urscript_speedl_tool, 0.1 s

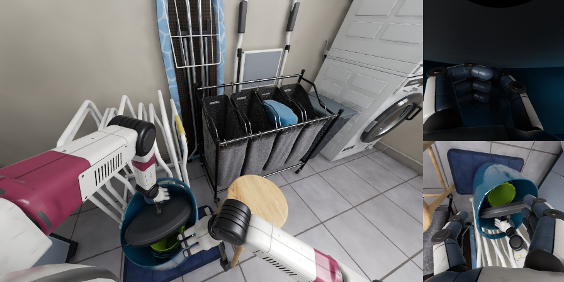R -40 564 143, -38 92 12, -81 -27 -52, 99, tips 0 -58 145, 23 61 147, 0 59 147, -23 64 147. L -298 789 364, -8 98 20, -91 1 -42, 0, tips 0 1 146, 23 -10 108, 0 -11 108, -23 -11 109. Camera 1129, 0 67 74, 100 0 0

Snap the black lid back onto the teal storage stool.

speedl(in_tool([0.004, -0.002, 0.008, -0.06, -0.02, 0.20]), a=5) # right
rq_move(60) # right
set_thumb([-0.010, -0.004, -0.011]) # right
set_index([0.000, -0.046, -0.001]) # right
set_middle([0.020, -0.041, -0.001]) # right
set_ring([0.000, -0.043, 0.001]) # right
speedl(in_tool([0.000, 0.000, 0.000, 0.00, 0.00, 0.00]), a=5) # left
rq_move(255) # left
set_thumb([0.000, 0.000, 0.000]) # left
set_index([0.000, 0.000, 0.000]) # left
set_middle([0.000, 0.000, 0.000]) # left
set_ring([0.000, 0.000, 0.000]) # left
